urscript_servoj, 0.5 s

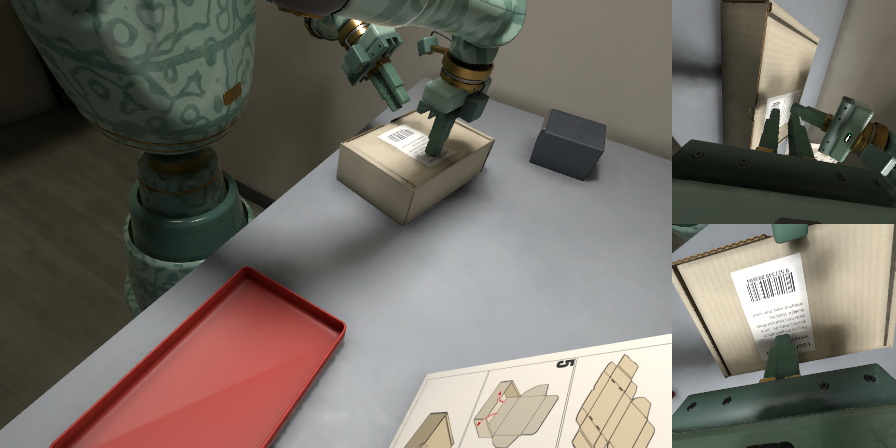R joints 99 3 -108 68 -104 88 -118, 521 12 910, -6 4 -100, 44 90 1, 0. L joints 25 34 -48 139 30 -87 -26, 435 82 940, 75 -36 -55, 49 -25 83, 13. Torso joints 315. Base. Camera 531 -589 1263, -18 70 -69, 93 35 10
servoj([1.7327, 0.0556, -1.8789, 1.1845, -1.8086, 1.5366, -2.0552]) # right
rq_move(255) # right
servoj([0.4323, 0.5983, -0.8373, 2.4278, 0.5150, -1.5252, -0.4485]) # left
rq_move(225) # left
set_torso([0.315])
set_base([0.000, 0.000, 0.0000])

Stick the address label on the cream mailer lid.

servoj([1.7665, 0.0671, -1.8659, 1.2684, -1.8097, 1.5510, -1.9915]) # right
rq_move(253) # right
servoj([0.5853, 0.8667, -0.6589, 2.2094, 0.7231, -1.0474, -0.6873]) # left
set_base([0.000, 0.000, -0.0002])
